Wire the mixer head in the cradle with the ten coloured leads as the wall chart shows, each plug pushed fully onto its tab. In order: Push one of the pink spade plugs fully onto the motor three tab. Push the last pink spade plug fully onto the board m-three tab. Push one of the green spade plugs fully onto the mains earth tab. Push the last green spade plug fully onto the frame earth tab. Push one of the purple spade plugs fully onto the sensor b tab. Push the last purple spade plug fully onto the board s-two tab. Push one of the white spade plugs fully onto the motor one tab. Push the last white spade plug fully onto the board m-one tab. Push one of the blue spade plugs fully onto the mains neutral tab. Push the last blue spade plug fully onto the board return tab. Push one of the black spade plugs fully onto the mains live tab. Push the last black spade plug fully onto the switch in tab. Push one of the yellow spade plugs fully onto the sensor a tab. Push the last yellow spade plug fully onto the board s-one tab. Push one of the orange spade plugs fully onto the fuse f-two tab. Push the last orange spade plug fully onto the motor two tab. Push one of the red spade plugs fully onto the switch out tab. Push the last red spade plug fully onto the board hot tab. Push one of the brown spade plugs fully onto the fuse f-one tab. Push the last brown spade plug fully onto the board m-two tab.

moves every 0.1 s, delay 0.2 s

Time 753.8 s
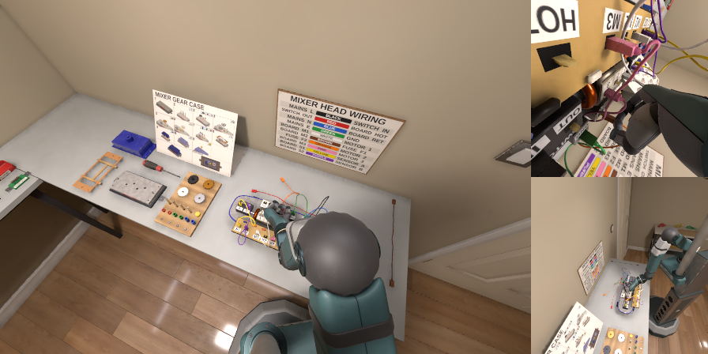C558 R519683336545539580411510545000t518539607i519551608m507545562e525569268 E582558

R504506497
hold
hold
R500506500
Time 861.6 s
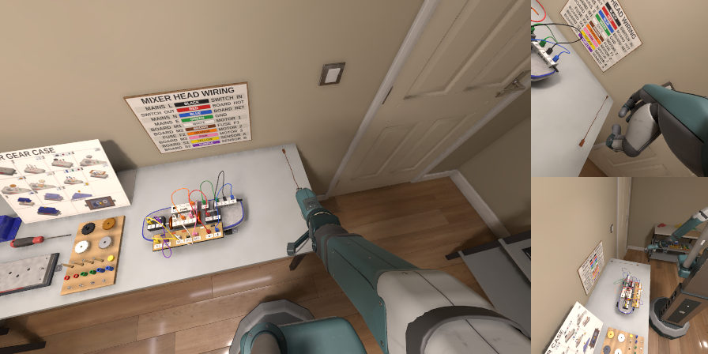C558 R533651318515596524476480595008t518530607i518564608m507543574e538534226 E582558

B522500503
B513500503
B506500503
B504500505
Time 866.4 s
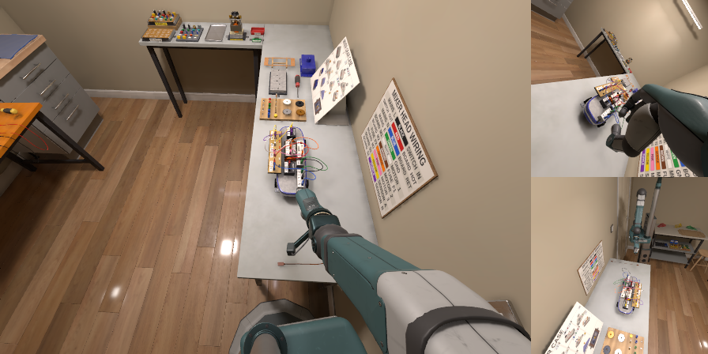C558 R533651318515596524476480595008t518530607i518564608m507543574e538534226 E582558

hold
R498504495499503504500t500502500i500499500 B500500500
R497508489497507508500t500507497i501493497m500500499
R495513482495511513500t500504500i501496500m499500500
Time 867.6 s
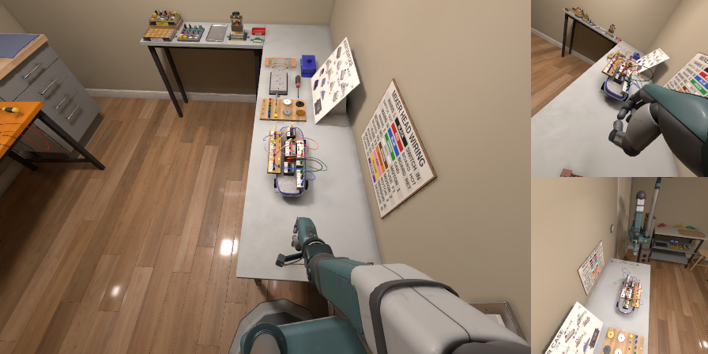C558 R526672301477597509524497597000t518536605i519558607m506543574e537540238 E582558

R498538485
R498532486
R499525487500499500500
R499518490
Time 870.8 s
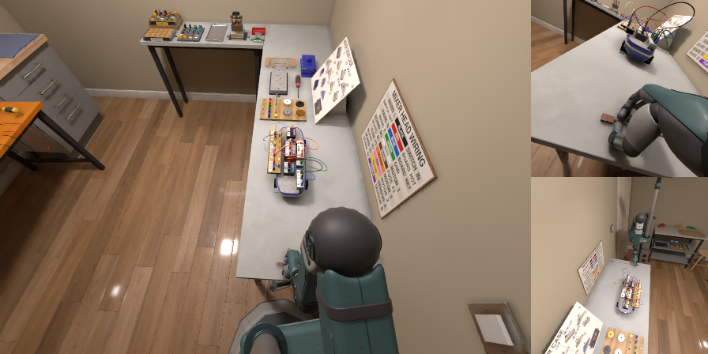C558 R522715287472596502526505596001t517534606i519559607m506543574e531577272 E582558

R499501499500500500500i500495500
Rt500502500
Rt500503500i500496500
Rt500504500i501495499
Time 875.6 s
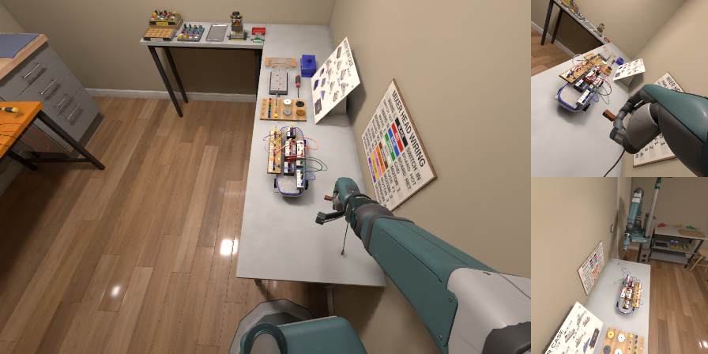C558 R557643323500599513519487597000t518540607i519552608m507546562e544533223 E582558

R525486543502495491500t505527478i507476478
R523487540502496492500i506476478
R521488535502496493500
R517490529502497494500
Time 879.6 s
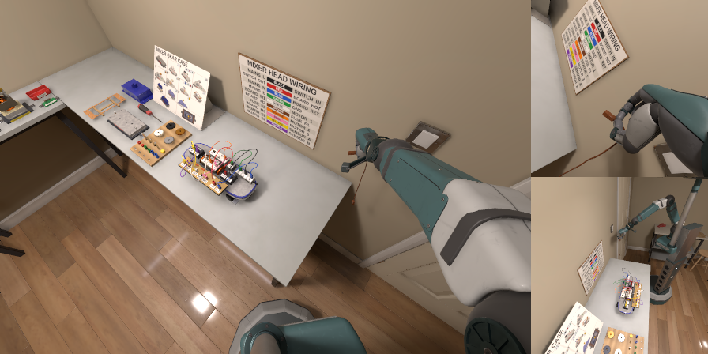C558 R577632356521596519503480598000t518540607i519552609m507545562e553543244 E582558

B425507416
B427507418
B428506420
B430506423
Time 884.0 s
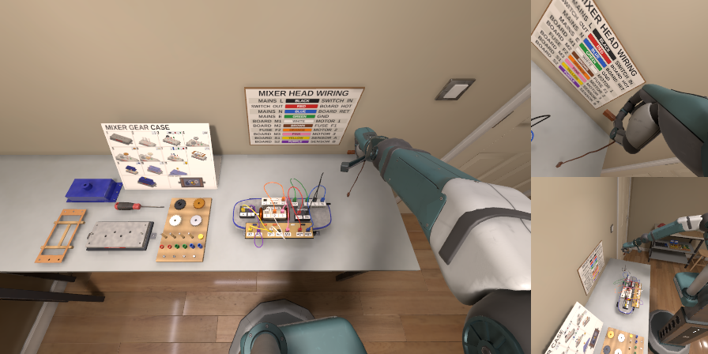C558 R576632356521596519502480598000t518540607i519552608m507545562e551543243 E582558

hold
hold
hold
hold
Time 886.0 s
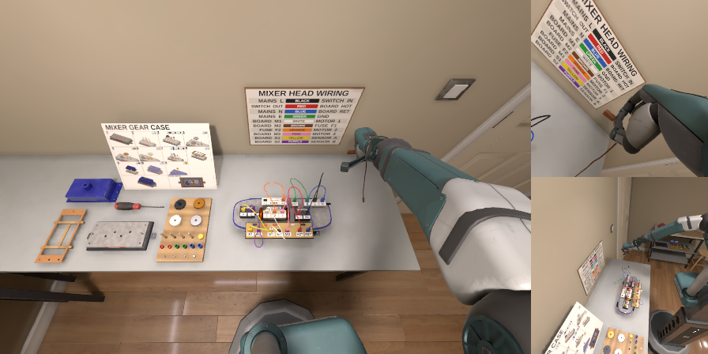C558 R576632356521596519502480598000t518540607i519552608m507545562e551543243 E582558

hold
hold
hold
hold
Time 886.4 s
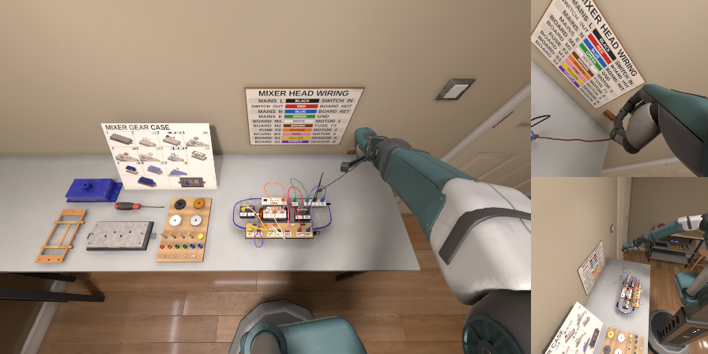C558 R576632356521596519502480598000t518540607i519552608m507545562e551543243 E582558

hold
hold
hold
hold
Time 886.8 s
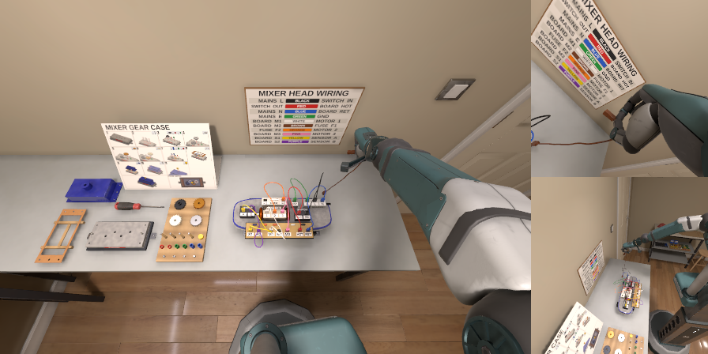C558 R576632356521596519502480598000t518540607i519552608m507545562e551543243 E582558

hold
hold
hold
hold
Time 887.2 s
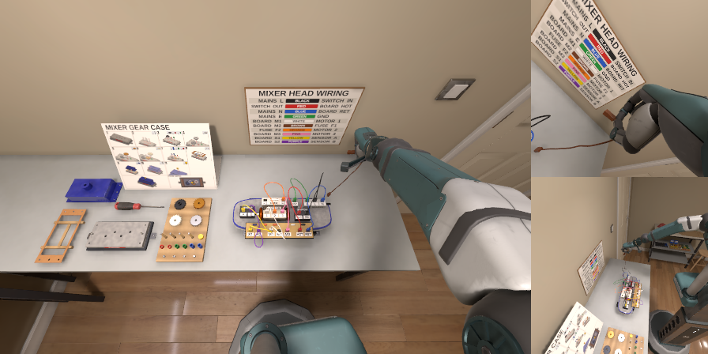C558 R576632356521596519502480598000t518540607i519552608m507545562e551543243 E582558

hold
hold
hold
hold
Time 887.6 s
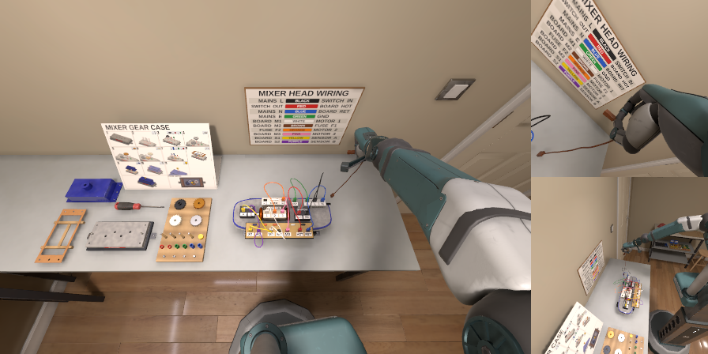C558 R576632356521596519502480598000t518540607i519552608m507545562e551543243 E582558

hold
hold
hold
hold
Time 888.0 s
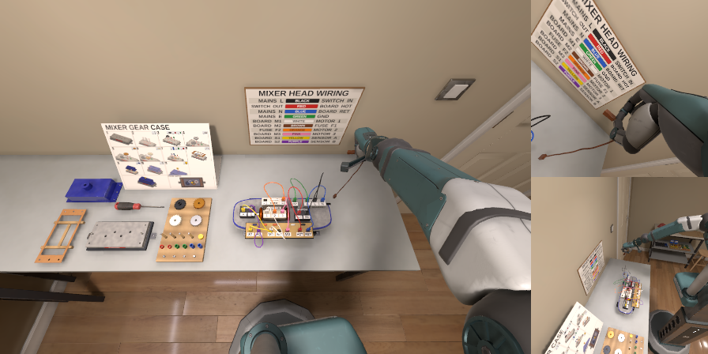C558 R576632356521596519502480598000t518540607i519552608m507545562e551543243 E582558

hold
hold
hold
hold
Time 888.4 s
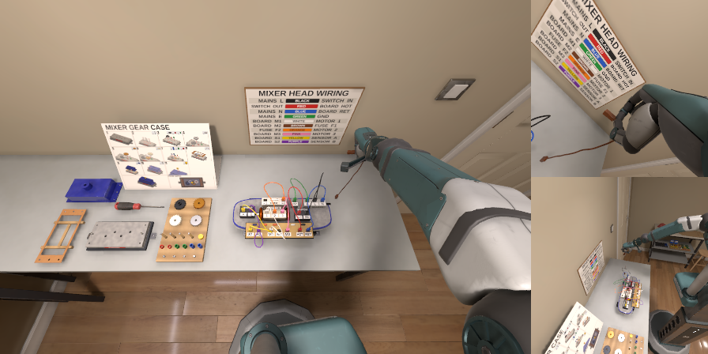C558 R576632356521596519502480598000t518540607i519552608m507545562e551543243 E582558

hold
hold
hold
hold
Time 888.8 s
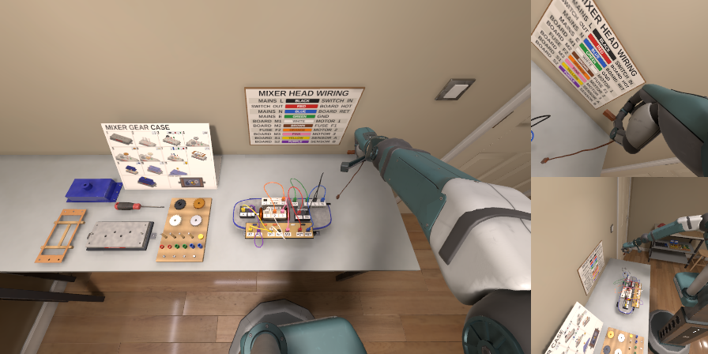C558 R576632356521596519502480598000t518540607i519552608m507545562e551543243 E582558

hold
hold
hold
hold
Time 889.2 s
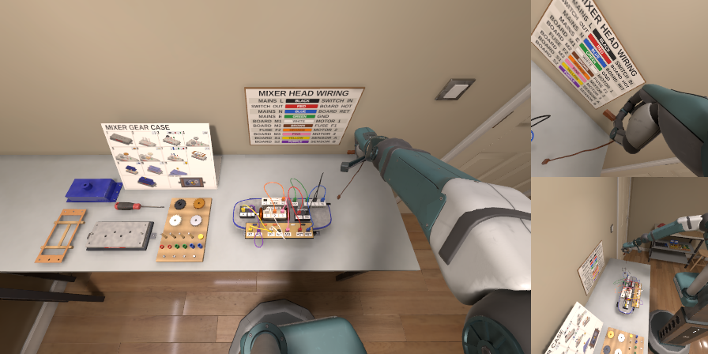C558 R576632356521596519502480598000t518540607i519552608m507545562e551543243 E582558

hold
hold
hold
hold
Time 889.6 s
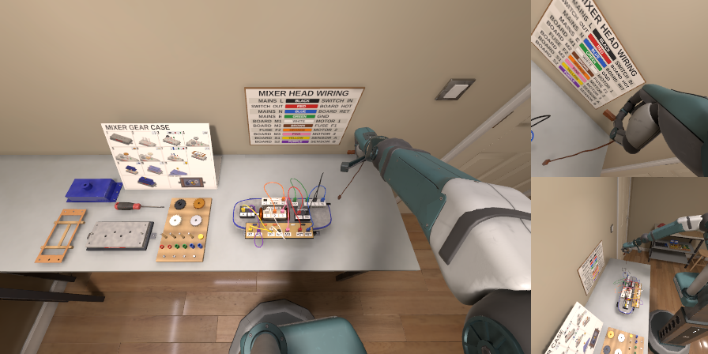C558 R576632356521596519502480598000t518540607i519552608m507545562e551543243 E582558

hold
hold
hold
R498500508500499500500
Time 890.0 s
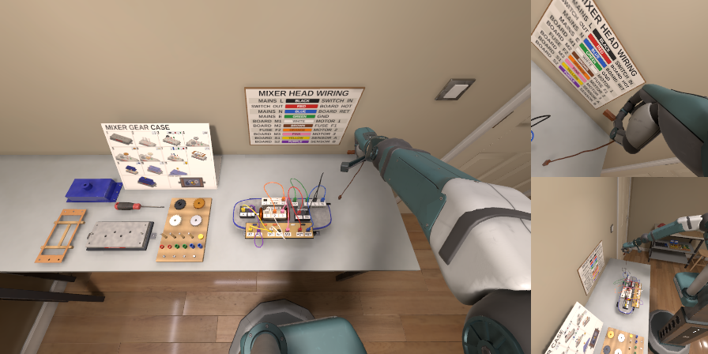C558 R576632356521596519502480598000t518540607i519552608m507545562e551543243 E582558

R495500518
R493500530500498500500
R491500539500497500500
R488500544500496500500
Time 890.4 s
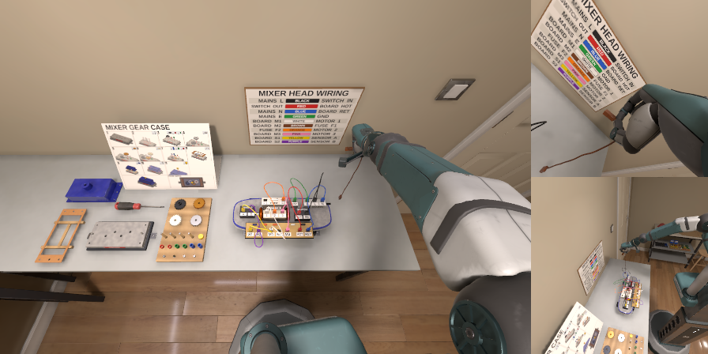C558 R575632362520596519501480598000t518540607i519552608m507545562e551545245 E582558

R484500546501496500500t502517488i503484488
R476500542501495500500t503520486i504482486
R467500535501494500500t503522484i505480484
R458500523501493500500
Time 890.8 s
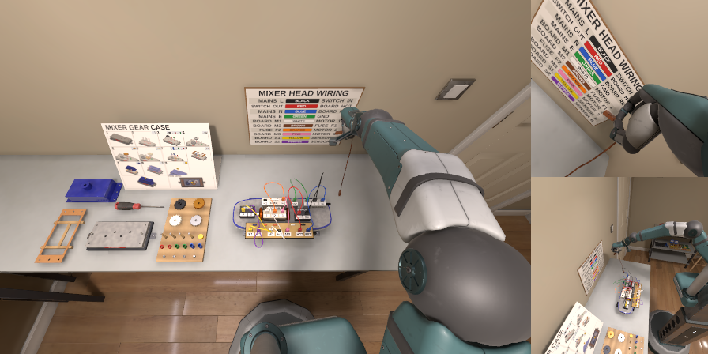C558 R567632382519596520495480598000t518540607i519551608m507545562e549559260 E582558

R452500512501493500500
R449500504501493500500
R448501501501493500500t503518487i504484487m500500499
R448501500500492500500t502514491i503487491
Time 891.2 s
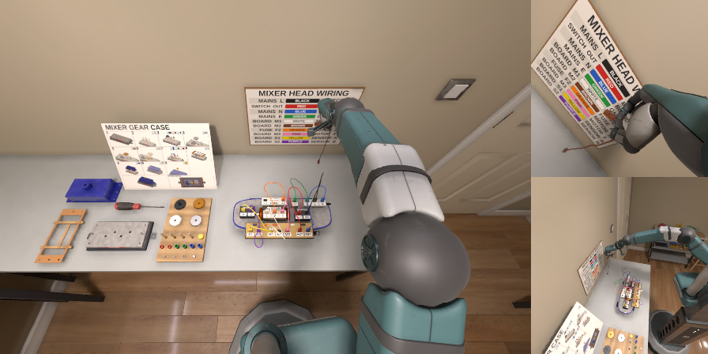C558 R551632389517596522486480597000t518541607i519551608m507545562e545563264 E582558

R449501500500492500500
R448501500500493500500m500500501
R448501500500493501500
R448501500500493500500
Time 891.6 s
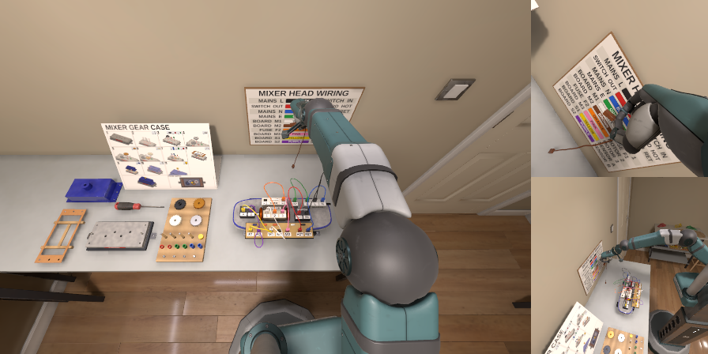C558 R530633389515596524475480595000t518540607i519552608m507545561e537564265 E582558

R448501501500492500500
R448501500500493500500
R448502498500493500500
R448501497501493500500
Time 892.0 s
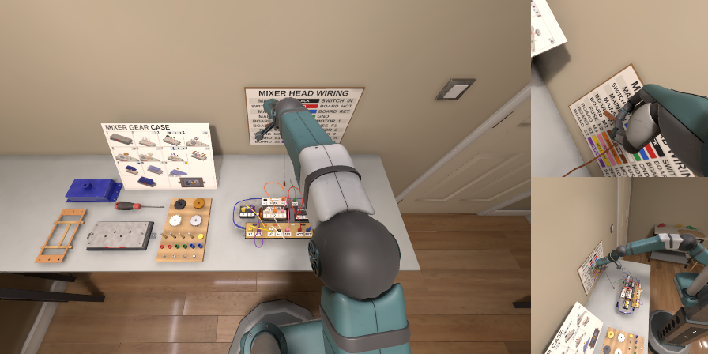C558 R508633390512596526465480591000t518540607i519552608m507545562e529566266 E582558

R449502495501493500500
R449502492500493500500
R449504490500493500500
R449504489500493500500
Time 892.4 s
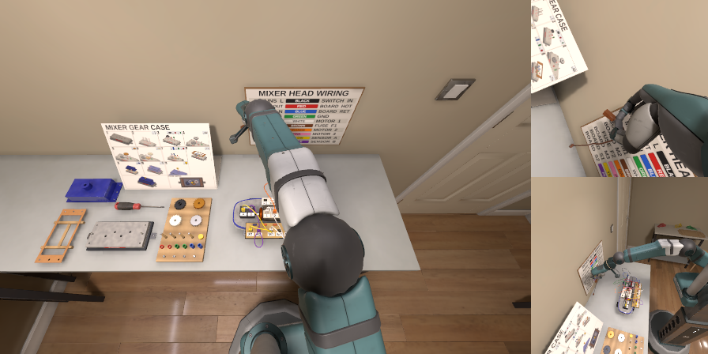C558 R486634388509596527455480587000t518540607i519552608m507545562e521570267 E582558

R452506490500493500500
R466516493500495500500
R484526498
R509530503500502501500
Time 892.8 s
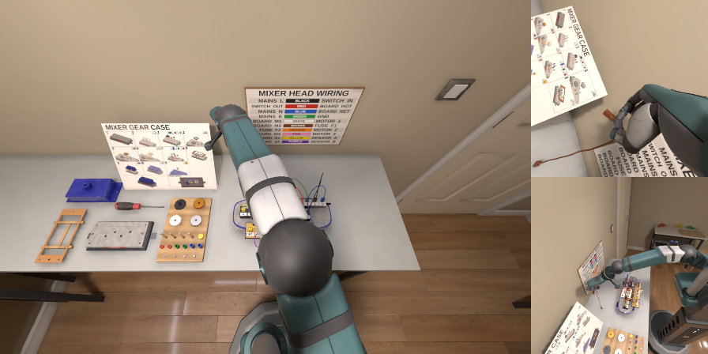C558 R466637384507596528446480582000t518540607i519552608m507545562e513574267 E582558

R529529507501504501500
R540528507501505499500
R542527505502503498500
R542525497504500495500
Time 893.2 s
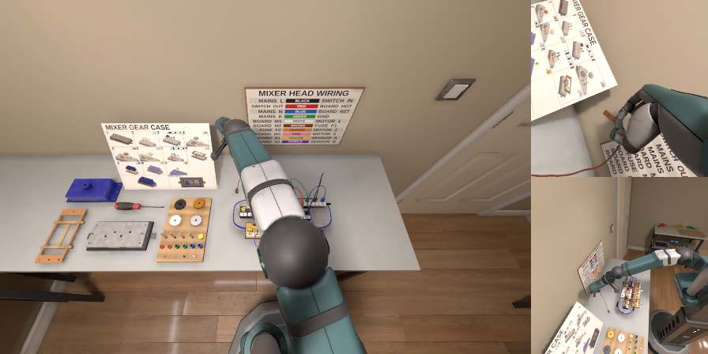C558 R472649386507596528449479583000t518540607i519552608m507545562e513578269 E582558

R543522488506497491500
R541518478508493487500
R539515471510491484500t502516489i503486489
R535513466512488481500t503518487i504483487
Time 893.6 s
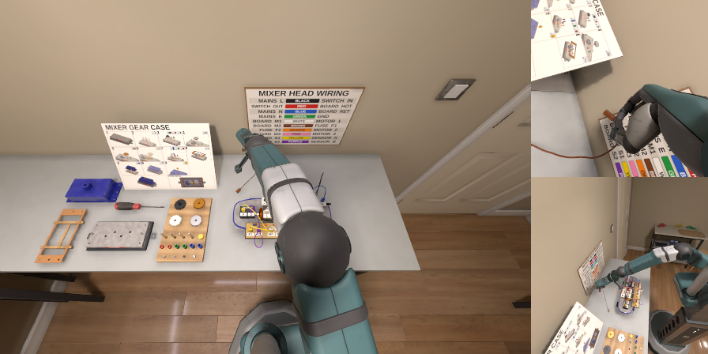C558 R492660382518591537444479580000t518540607i519552608m507545562e521572268 E582558

R530513463513487479500t503521485i505481485
R520513462513485477500t503523482i505479482
R511512463513484476500t504525480i506477480
R503511465513484476500t505527477i507476477
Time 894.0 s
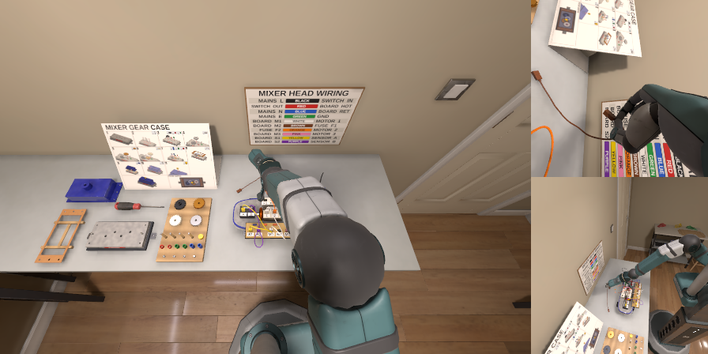C558 R504665368534574558424485563000t518541607i519551608m507545562e524563263 E582558

R498510467514484477500
R496509470513486478500
R496509473511488480500
R497509478510490484500t504526479i506477479
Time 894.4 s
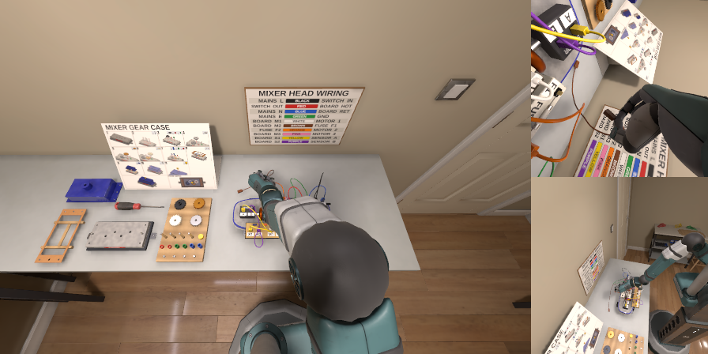C558 R505668356539551577411500545000t518541607i519551608m507545562e523562261 E582558

R498510481508492487500t503523483i505479483m500500499
R499510487506495491500t503519486i504482486m500501498
R500509491503497495500t502516489i503485489
R500505496t502514490i503487490
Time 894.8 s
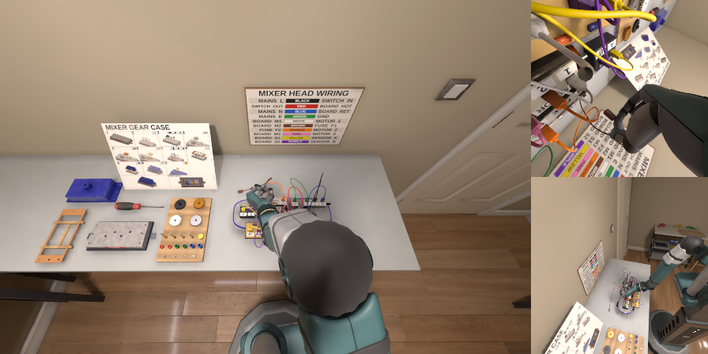C558 R503671347537531588407516533000t518541607i519551608m507545562e520564262 E582558

Rm500499501
R500500500500500500500
hold
Rm500500501
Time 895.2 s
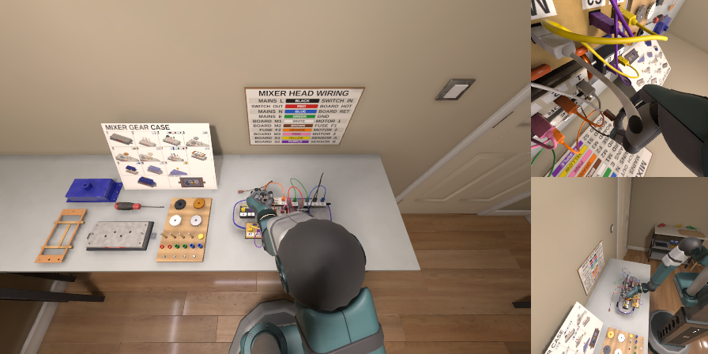C558 R503673346536528589407518532000t518540607i519551608m507545561e519566263 E582558

hold
hold
hold
hold
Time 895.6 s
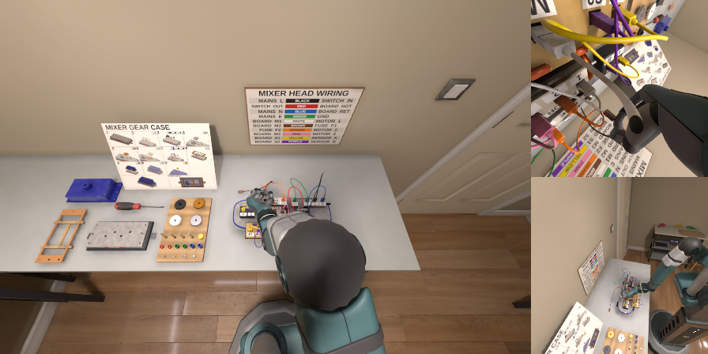C558 R503673346536528589407518532000t518540607i519551608m507545562e519566263 E582558

hold
hold
hold
hold
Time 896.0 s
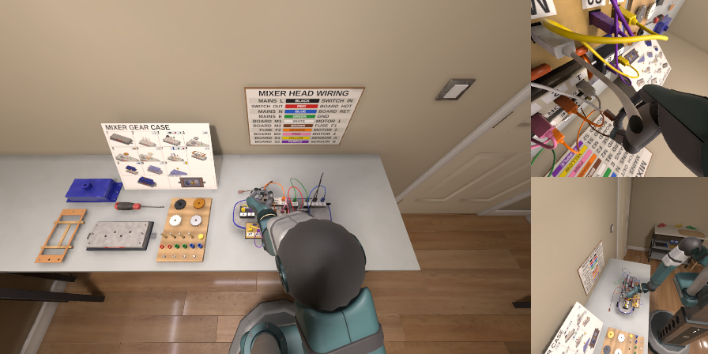C558 R503673346536528589407518532000t518540607i519551608m507545562e519566263 E582558

hold
hold
hold
hold
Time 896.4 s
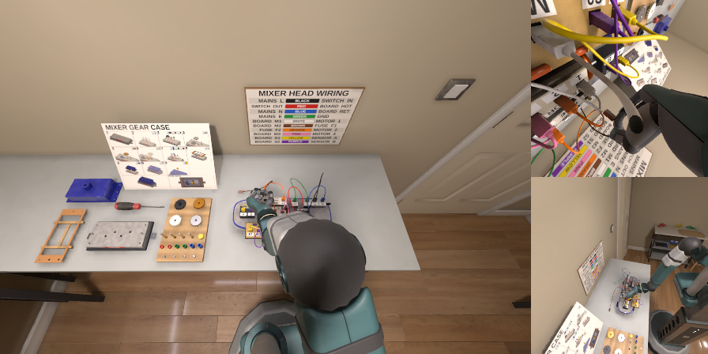C558 R503673346536528589407518532000t518540607i519551608m507545562e519566263 E582558

hold
hold
hold
hold
